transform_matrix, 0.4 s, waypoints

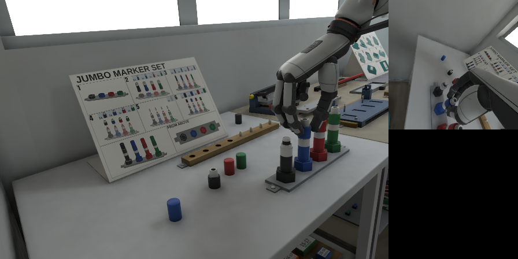R 473 107 965, 0 0 -100, 41 91 0, 18, tips 21 46 176, 34 85 178, 9 86 178, -14 57 88, -30 57 79. Base. Camera 60 553 1167, 87 -37 -32, -42 -90 -10
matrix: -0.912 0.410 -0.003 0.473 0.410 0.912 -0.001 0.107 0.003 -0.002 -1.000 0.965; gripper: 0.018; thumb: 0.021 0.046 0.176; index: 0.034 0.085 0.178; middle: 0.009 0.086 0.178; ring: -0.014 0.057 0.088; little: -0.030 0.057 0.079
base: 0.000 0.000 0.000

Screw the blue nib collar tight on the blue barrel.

matrix: -0.657 0.754 -0.002 0.471 0.754 0.657 -0.003 0.108 -0.001 -0.004 -1.000 0.965; gripper: 0.003; thumb: 0.024 0.066 0.170; index: 0.032 0.077 0.175; middle: 0.009 0.076 0.174; ring: -0.014 0.058 0.081; little: -0.030 0.058 0.074
